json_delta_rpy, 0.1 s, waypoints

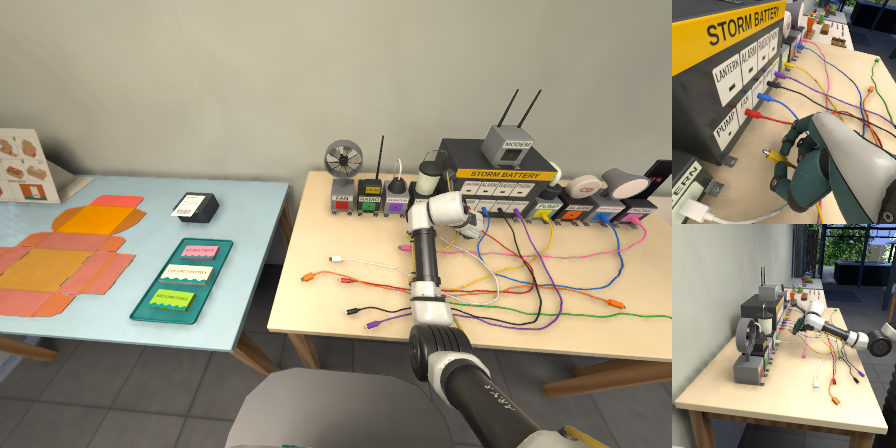R 602 -338 51, 47 0 -88, 0 -100 0, 2, tips 20 34 107, 21 57 109, 6 45 62, -10 43 56, -22 42 51. Base. Camera 97 -2 582, 67 6 -74, 8 -100 -1

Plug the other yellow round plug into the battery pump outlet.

{"arm": {"position": {"x": -0.3, "y": 1.1, "z": 0.4}, "rotation": {"roll": -0.3, "pitch": -0.1, "yaw": 0.9}, "grip": 0.01, "thumb": {"thumb_x": 1.6, "thumb_y": 10.3, "thumb_z": -5.3}, "index": {"index_x": -0.3, "index_y": -10.3, "index_z": -6.2}, "middle": {"middle_x": 0.0, "middle_y": 0.0, "middle_z": 0.1}, "ring": {"ring_x": -0.5, "ring_y": 0.6, "ring_z": -0.7}, "little": {"little_x": 0.5, "little_y": 0.0, "little_z": 0.1}}, "base": {"forward": 3.2, "left": -17.2, "turn_left": -0.1}}
